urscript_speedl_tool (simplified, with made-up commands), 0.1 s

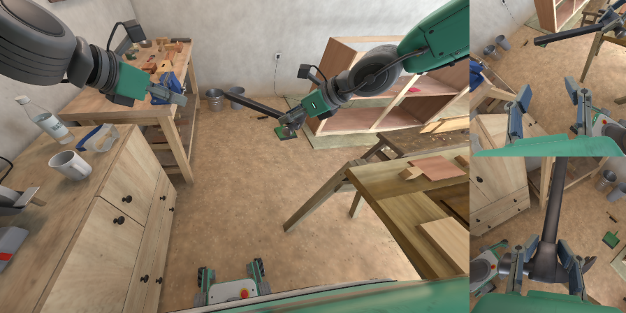R 158 285 402, -47 77 43, 68 0 74, 33. L -153 196 362, 47 65 60, 79 0 -61, 59. Base. Camera 987, 0 76 65, 100 0 0

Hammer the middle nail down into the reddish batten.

right: speedl(in_tool([0.000, 0.000, 0.000, 0.00, 0.00, 0.00]), a=5)
right: rq_move(204)
left: speedl(in_tool([0.000, 0.000, 0.000, 0.00, 0.00, 0.00]), a=5)
left: rq_move(126)
set_base([0.018, -0.004, -0.03])
